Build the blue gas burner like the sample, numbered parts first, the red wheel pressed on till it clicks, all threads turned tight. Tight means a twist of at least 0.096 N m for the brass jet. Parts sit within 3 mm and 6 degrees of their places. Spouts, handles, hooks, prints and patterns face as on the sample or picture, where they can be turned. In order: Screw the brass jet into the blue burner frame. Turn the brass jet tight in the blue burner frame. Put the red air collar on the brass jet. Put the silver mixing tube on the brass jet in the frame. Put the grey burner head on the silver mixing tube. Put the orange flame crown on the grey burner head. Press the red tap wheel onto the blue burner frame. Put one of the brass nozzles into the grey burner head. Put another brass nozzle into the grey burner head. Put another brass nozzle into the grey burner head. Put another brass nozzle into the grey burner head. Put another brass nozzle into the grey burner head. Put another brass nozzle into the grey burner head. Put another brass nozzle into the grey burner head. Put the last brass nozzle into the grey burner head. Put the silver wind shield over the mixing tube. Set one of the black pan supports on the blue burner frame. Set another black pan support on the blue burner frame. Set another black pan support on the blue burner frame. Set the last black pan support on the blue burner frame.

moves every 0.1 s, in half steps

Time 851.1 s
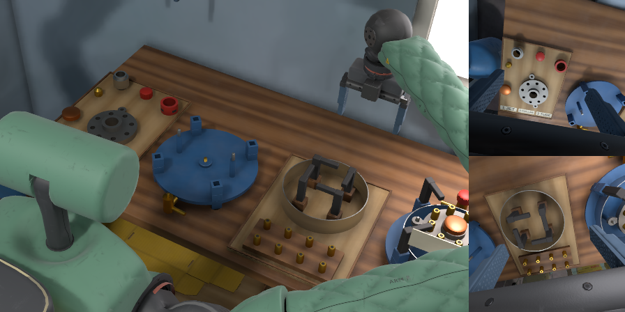C543 R581736527500600500588500453110e625701410 L464721623500600500588500453110e350685569

R499498498 L499498498
R499496498
Re499506514 L499504498e513510507
Re497510514 L498510500e513518507
R498496500e495514513 L498518500e513526507
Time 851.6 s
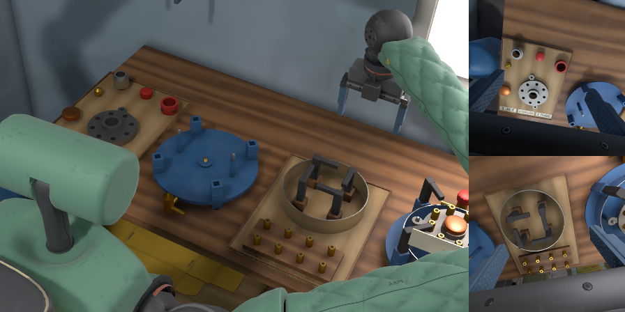C543 R581736527500600500588500453110e624702410 L464723623500600500588500453110e350687569

Re494516515 L498522500e513530507
Re494520515 L499526498e513534507
Re494522515 L499532498e513538507
Re492524515 L499536498e513542507
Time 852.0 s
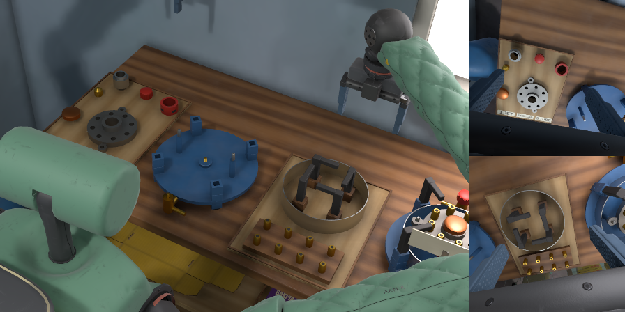C543 R581736527500600500588500453110e623706411 L464731623500600500588500453110e350693569

Re492526515 L498536500e513544507
Re492526515 L496538499e513546507
Re492528517 L499540498e511546507
Re492526517 L499538498e513546507
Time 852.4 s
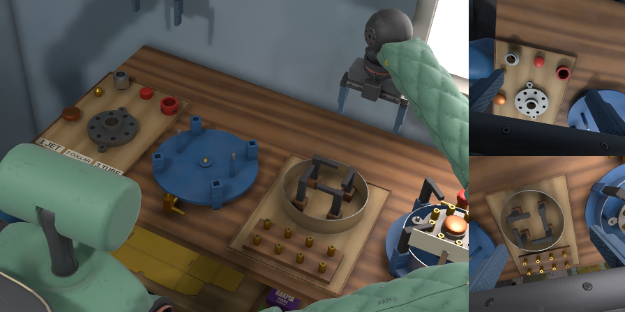C543 R582736527500600500588500453110e622711411 L464739623500600500588500453110e350702569

Re492526517 L499536498e513544507
Re492526517 L499536498e513544505
R499498498e492526517 L499532498e513540505
Re492522515 L499526498e513534505
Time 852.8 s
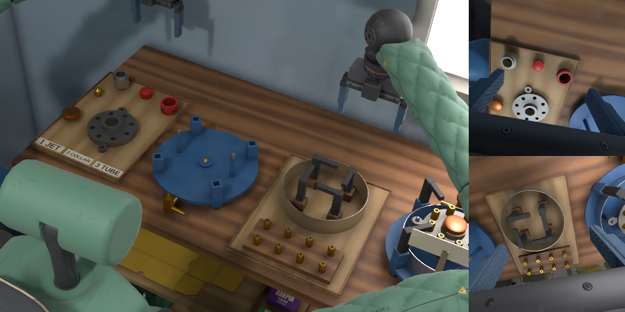C543 R582736527500600500588500453110e620717412 L464747623500600500588500453110e350710569

Re495516513 L499520498e513528507
Re497512514 L499514498e513522507
L498508500e513516507
R498500500
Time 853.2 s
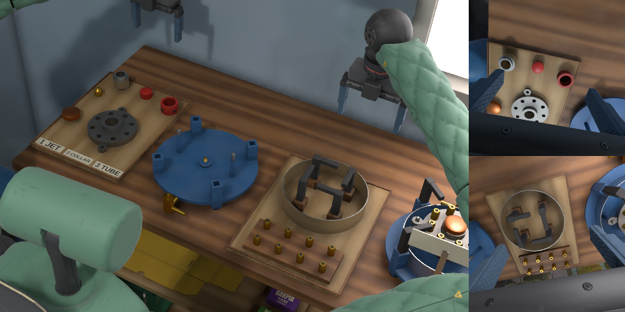C543 R581736527500600500588500453110e619719413 L464750623500600500588500453110e351714569

hold
hold
hold
R499498498 L485504494
L467508492500500500460
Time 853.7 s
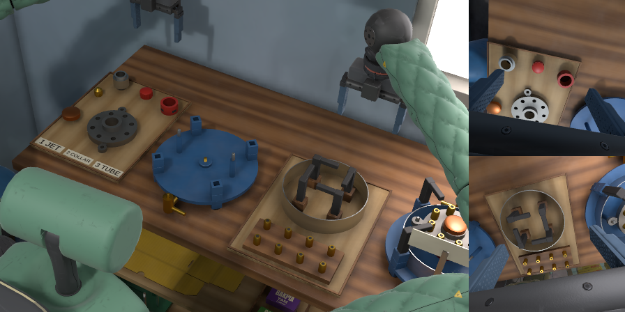C543 R582736527500600500588500453110e619719413 L463751623500600500588500453110e350715569

L439516488500500500460
L422524483500500500460e437530489
L412532483500500498460e428532483
L406538482500500500476
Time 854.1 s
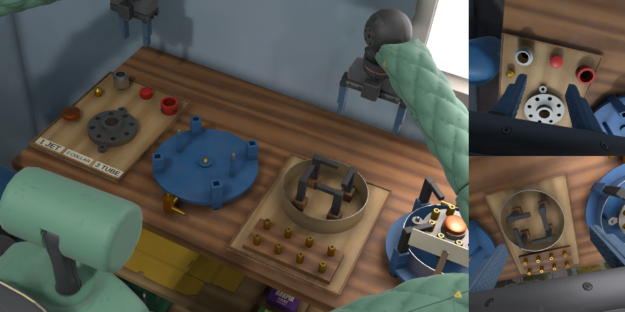C543 R581736527500600500588500453110e619719413 L448756620500600500588500453043e335720565

L410546481
L418554483
L429566485
L437576487500500500500e448548486
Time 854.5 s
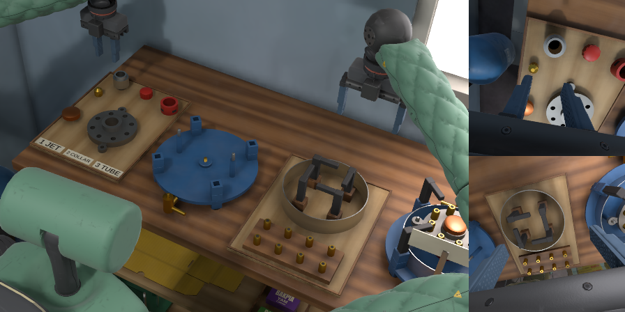C543 R581736527500600500588500453110e619719413 L430768617500600500588500453040e318731561

L459572490e465540492
L475564492e482530498
L491548496
L497528497
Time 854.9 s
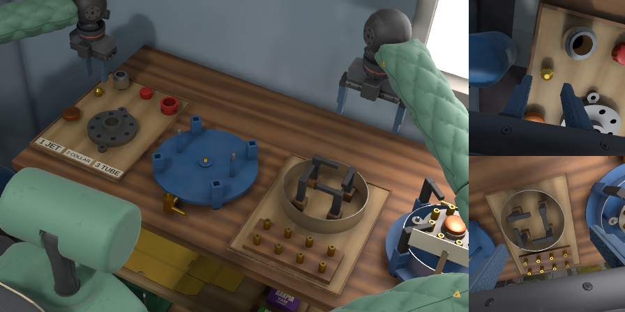C543 R581736527500600500588500453110e619719413 L424783616500600500588500453040e311738559

L501512496
hold
L500496498
hold
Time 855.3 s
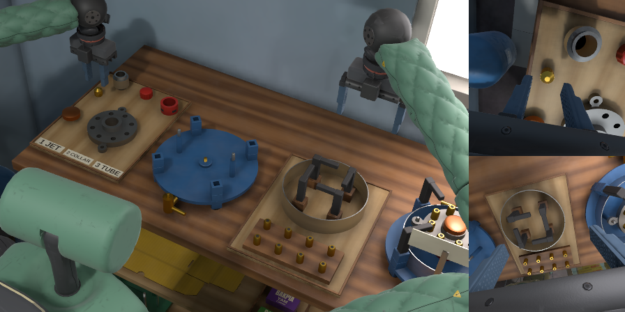C543 R581736527500600500588500453110e619719413 L424785616500600500588500453040e311739559

hold
hold
L501496496
L501494496
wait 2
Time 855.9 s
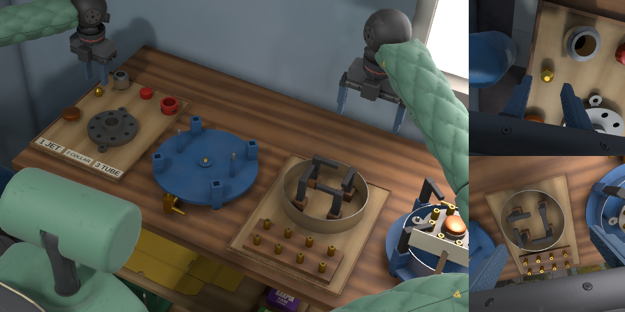C543 R581736527500600500588500453110e619719413 L424784616500600500588500453040e311739559

hold
L500508498
L501520496
L500532498
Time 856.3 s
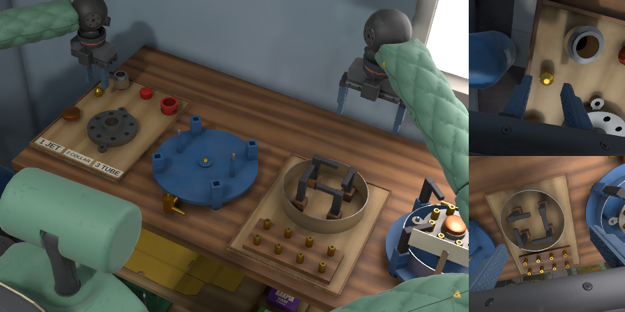C543 R581736527500600500588500453110e619719413 L424787616500600500588500453040e311740559

L500538498
L500532498e504506507
L501520496
L500506498
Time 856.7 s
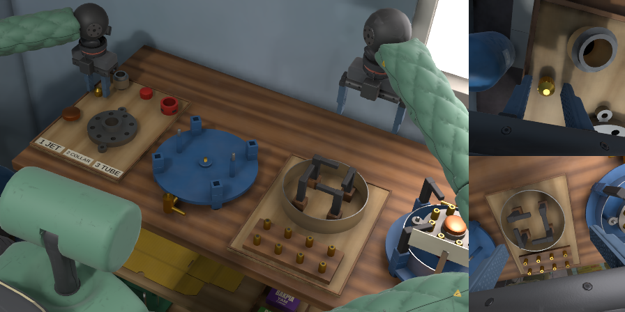C543 R581736527500600500588500453110e619719413 L424794616500600500588500453040e311742559

L499500498
hold
L500496498500500500460
hold
hold
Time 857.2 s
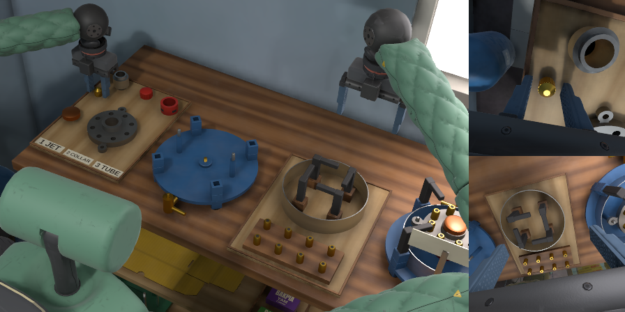C543 R581736527500600500588500453110e619719413 L424794616500600500588500453029e311742559

hold
hold
hold
L501494496
L503482495
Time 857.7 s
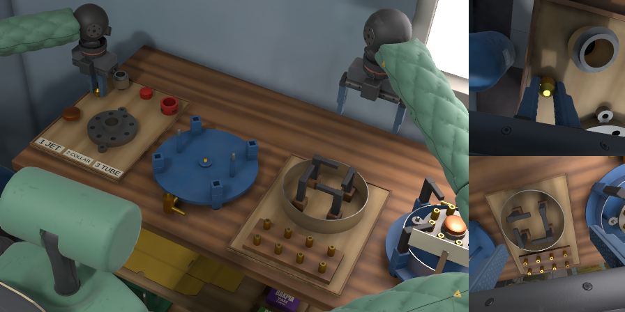C543 R581736527500600500588500453110e619719413 L424794616500600500588500453019e310742559

L509466490
L527448472
L548440454e534462512
L563442443e544454515
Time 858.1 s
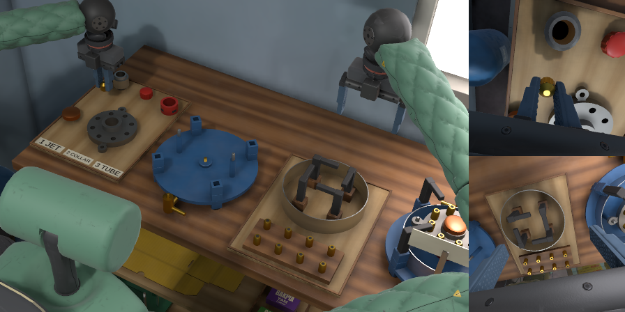C543 R581736527500600500588500453110e619719413 L431784609500600500588500453019e314737560

L569446434e548456515
L572452431e551458518
L571456433e554456517
L574460429e559456518
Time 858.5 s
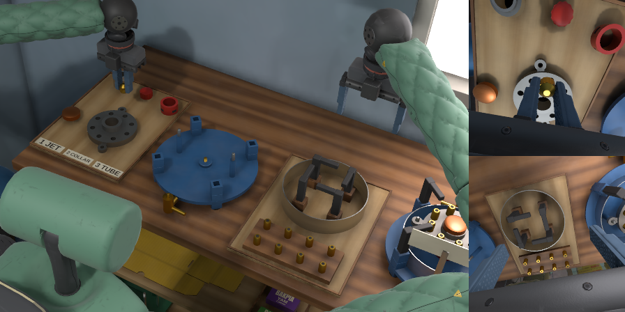C543 R581736527500600500588500453110e619719413 L446774595500600500588500453019e323727562

L574466429e562460517
L576468430e566456516
L577472428e568458516
L577474428e572460515
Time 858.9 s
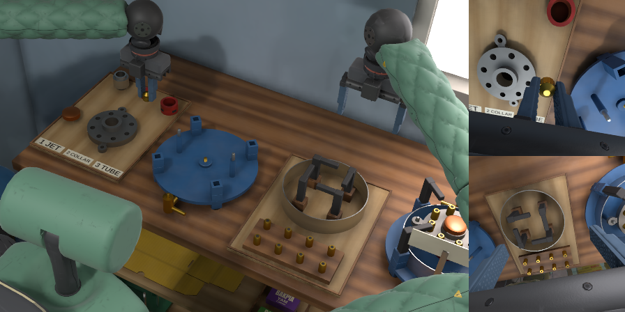C543 R581736527500600500588500453110e619719413 L462768580500600500588500453019e335718564

L577478428e575462514
L575484427e577462512
L575488427e580464511
L575496427e584468512
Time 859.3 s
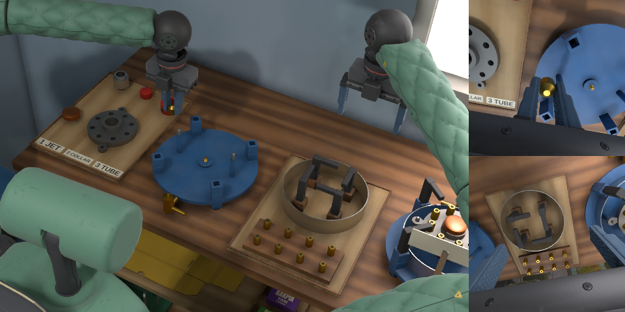C543 R581736527500600500588500453110e619719413 L479766564500600500588500453019e351709566

L577506428e588472511
L572522431e586480512
L567538436e585490514
L548550454e566504518
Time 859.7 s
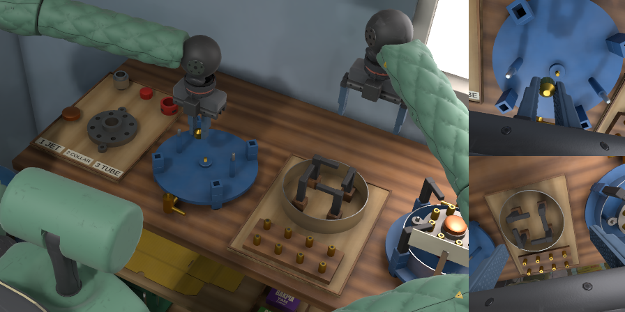C543 R582736527500600500588500453110e619719413 L494772550499600500588501453019e368703567

L527558472e547516519
L511548486e529520517
L501530494e518516512
L499514498
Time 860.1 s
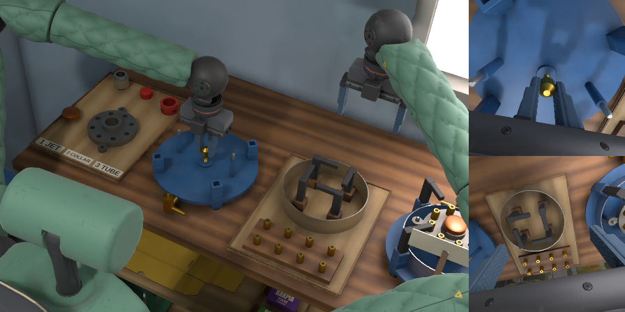C543 R581736527500600500588500453110e619719413 L497781547500600500588500453019e374705569

hold
hold
hold
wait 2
L496496501
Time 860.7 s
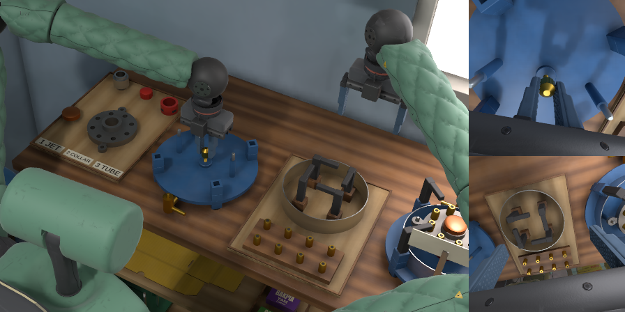C543 R582736527500600500588500453110e619719413 L497781547500600500588500453019e375705569

L494498501
L494498501
hold
hold
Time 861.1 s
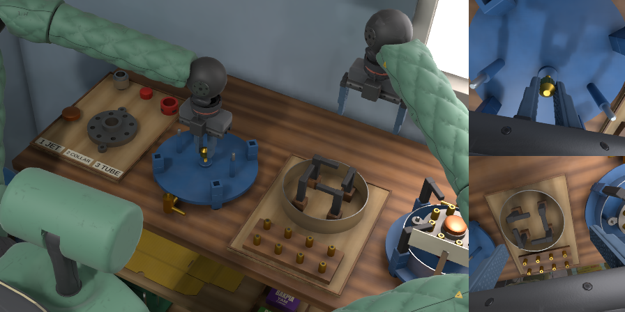C543 R582736527500600500588500453110e619719413 L497782548500600500588500453019e374705569

hold
L498498500
L498502500
L498506500
L498508500
L498508500
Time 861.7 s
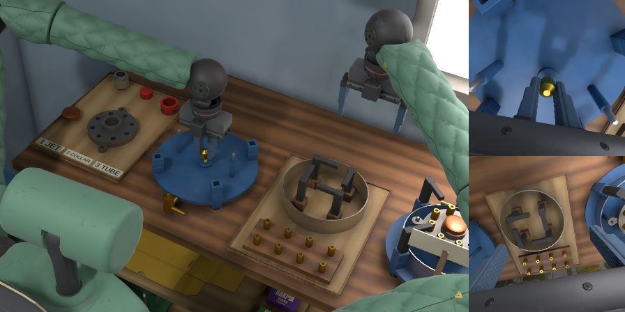C543 R582736527500600500588500453110e619719413 L497783548500600500588500453019e374706570

L498506500
L498506500
L498508500
L498506500
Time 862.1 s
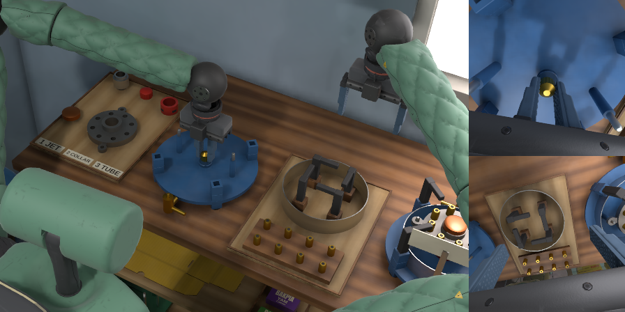C543 R582736527500600500588500453110e619719413 L497785548500600500588500453019e375707571

hold
hold
L496498499500522498500
L496498499500550500500e505524515
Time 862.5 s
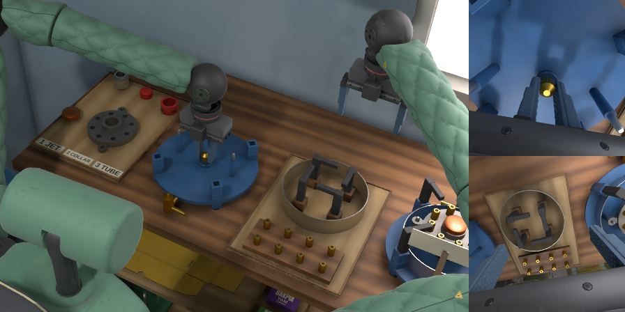C543 R582736527500600500588500453110e619719413 L497786548500600500585500448019e374708571

L496498499500580500500
L498498500500602500500e506546528
L498498500500610500500
L496498499500614500500e508550527
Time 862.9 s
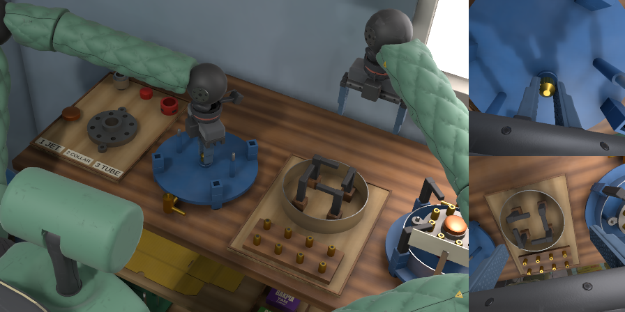C543 R582736527500600500588500453110e619719413 L497786548500600500533500405019e374716576

L496498499500610500500
L496498499502612500500e507546522
L496498499502612500500
L496498499500612500500e509546521
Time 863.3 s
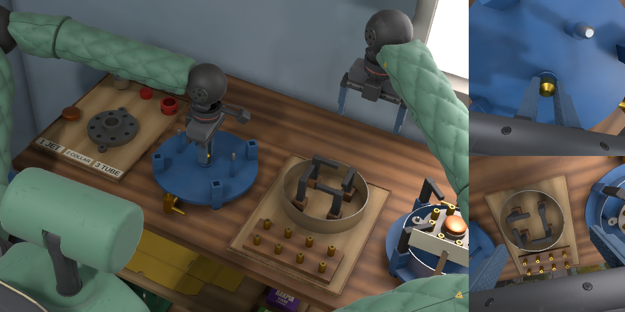C543 R582736527500600500588500453110e619719413 L497786548500600500453500412019e375725580

L496498499500612500500e512540517
L498498500502614500500
L498498500500612500500e510542517
L498498500500614500500
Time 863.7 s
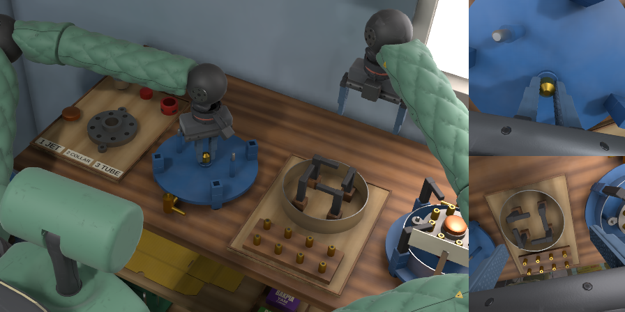C543 R582736527500600500588500453110e619719413 L497786548500600500403500475019e376733583

L496498499502614500500e508544516
L496498501500614500500e507540514
L498498500500612500500
L498498500502610500500e511538513
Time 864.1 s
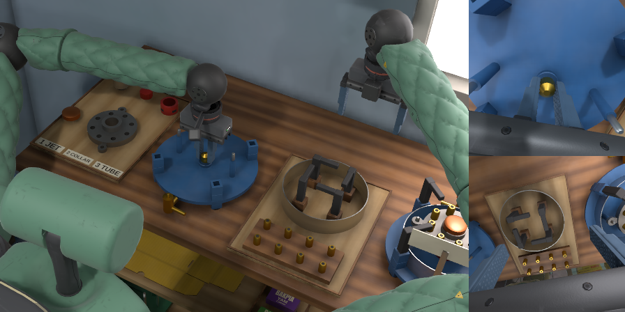C543 R582736527500600500588500453110e619719413 L497786548500600500417500556019e377740586

L498498500500610500500
L498498500500610500500e510536511
L498498500500590500500
L498498500500564500500
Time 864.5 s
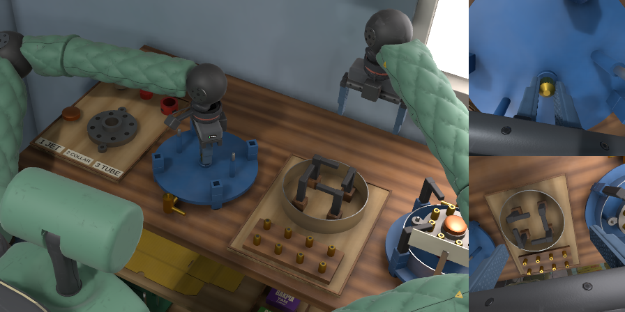C543 R582736527500600500588500453110e619719413 L497786548500600500478500598019e379747588

L498498500500536500500
hold
hold
hold
L498498500500500498510
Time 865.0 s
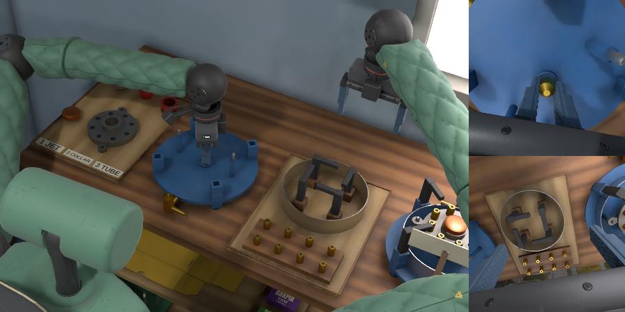C543 R582736527500600500588500453110e619719413 L497786548500600500494500600019e379748588

hold
hold
hold
L496496499500486500500
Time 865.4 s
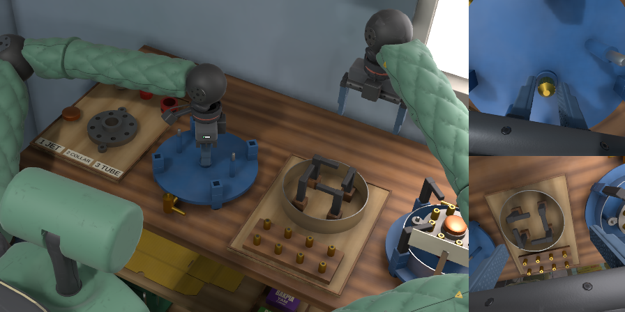C543 R582736527500600500588500453110e619719413 L497786548501600500494500600029e379749588

L496496499500464500500e503488497
L498496500500438500500
L498498500500412500500e499476494
L498498500500394500500
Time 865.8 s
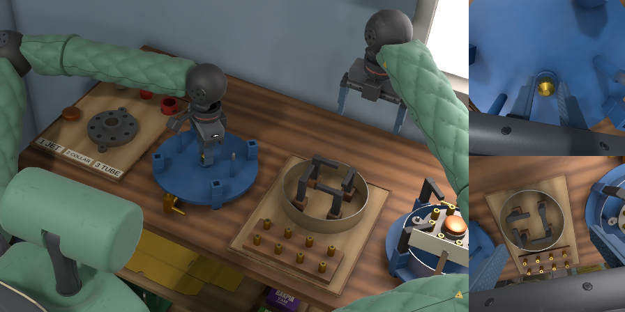C543 R582736527500600500588500453110e619719413 L497786548500600500453500588029e378744587

L499496498500386500500e497474493
L496498499500388500500
L498496500500386498500e496470491
L498498500500388498500
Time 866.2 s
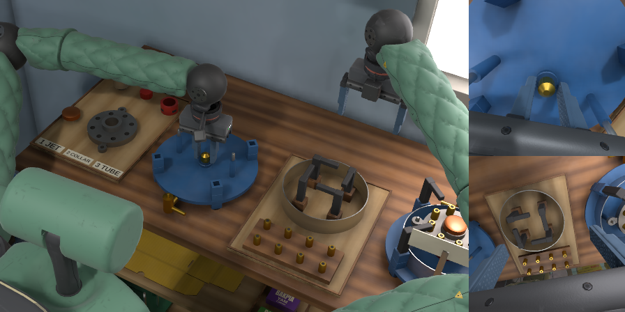C543 R582736527500600500588500453110e619719413 L497786548500600500403500525029e377737585

L499496498500386500500e498470491
L496498499498388500500e501468488
L498496500500388500500
L496496499500388500500e501470488
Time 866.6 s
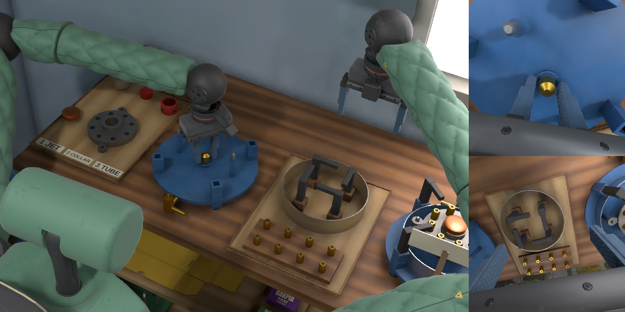C543 R582736527500600500588500453110e619719413 L497786548500600500416500445029e375730582

L499496498500386500500
L498498500500386500500e501464486
L498498500500388498500
L496496499500390498500e502466484
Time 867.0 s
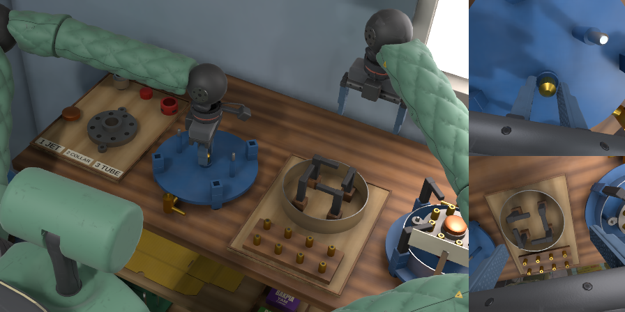C543 R582736527500600500588500453110e619719413 L497786548500600501484501401029e375721578

L498498500498388500500
L498496500498388500500e506464483
L498498500500388500500
L498496500500388500500e507456477
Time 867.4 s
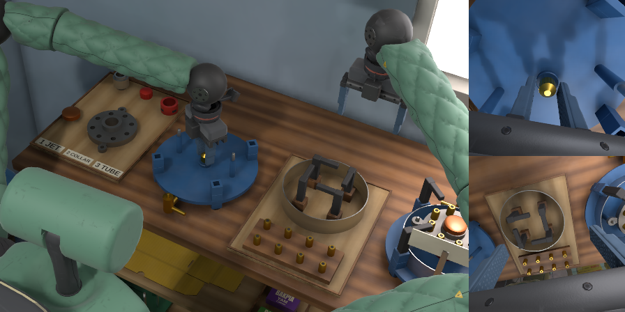C543 R582736527500600500588500453110e619719413 L497786548500600500562500421029e374712574

L496498499500386500500
L499496498500388498500e510456474
L499498498500388498500
L498496500500388500500e513454470
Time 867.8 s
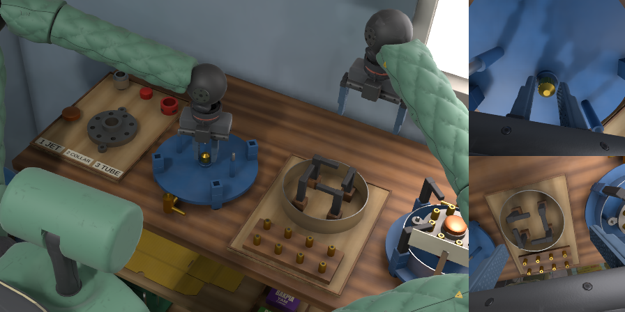C543 R582736527500600500588500453110e619719413 L497786548500600500600500493029e375702568

L496498499500386500500
L498496500500404500500e515458471
L498498500500436500500
L498498500500464500500
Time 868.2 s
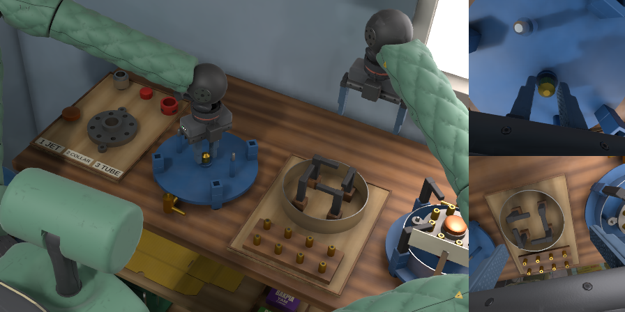C543 R582736527500600500588500453110e619719413 L497786548500600500582500557029e377692560

L496500499500486498500
L496498501500496498500
L496498499500500500500
L499496498500500500470
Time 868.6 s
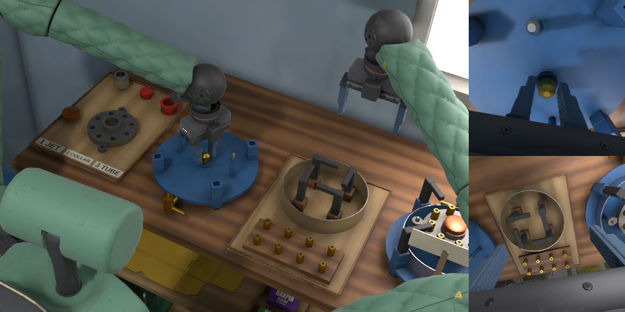C543 R581736527500600500588500453110e619719413 L497786548500600500578500563029e377692560

hold
L498498500
hold
hold
hold
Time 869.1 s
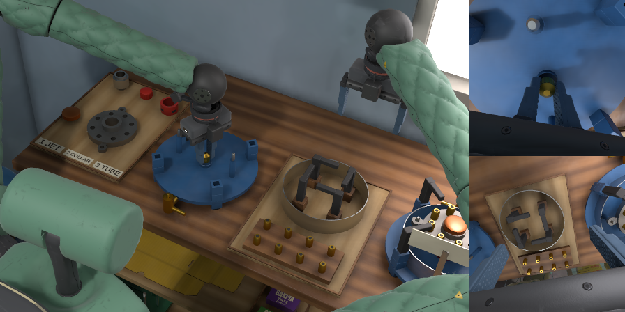C543 R582736527500600500588500453110e619719413 L497786548500600500578500563019e377692560

L498498500500512500500
L498498500500534500500
L498498500500560500500e504532528
L498498500500584500500
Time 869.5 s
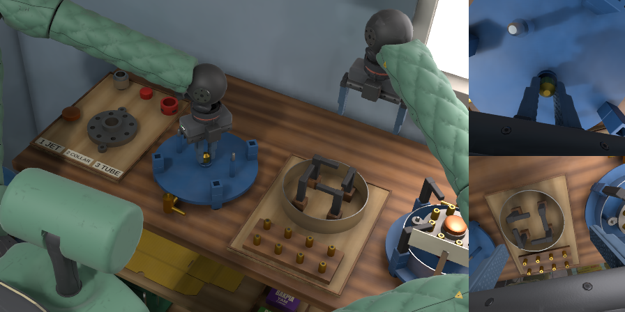C543 R582736527500600500588500453110e619719413 L497786548500600500590500543019e376695563

L498498500500602500500e501552539
L498498500500606500500
L498498500500606500500e502554535
L498498500500606500500
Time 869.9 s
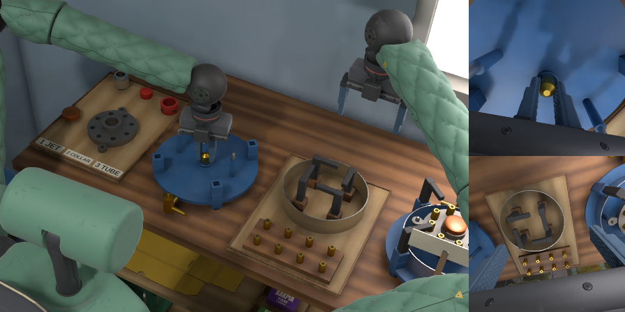C543 R582736527500600500588500453110e619719413 L497786548500600500595500468019e375705570

L498498500502606500500e505550532
L498498500500606500500
L498498500500608500500e506546526
L498498500502604500500
